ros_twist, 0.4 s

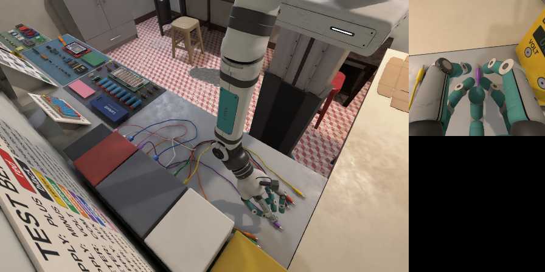R 484 263 55, 0 79 -61, 58 -50 -64, 25, tips 0 -29 147, 27 -9 146, 8 9 147, 12 -17 93, -11 -4 146. Base. Camera 733 250 669, -40 -45 -80, -72 70 -3

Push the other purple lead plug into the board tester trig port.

twist: {linear: {x: 0.001, y: 0.001, z: -0.026}, angular: {x: -0.01, y: -0.01, z: 0.01}}
gripper: {position: 0.025}
thumb: {thumb_x: 0.000, thumb_y: 0.000, thumb_z: 0.000}
index: {index_x: 0.000, index_y: 0.000, index_z: 0.000}
middle: {middle_x: 0.000, middle_y: 0.000, middle_z: 0.000}
ring: {ring_x: 0.000, ring_y: 0.000, ring_z: 0.000}
little: {little_x: 0.000, little_y: 0.000, little_z: 0.000}
cmd_vel: {linear: {x: 0.000, y: 0.000}, angular: {z: 0.000}}
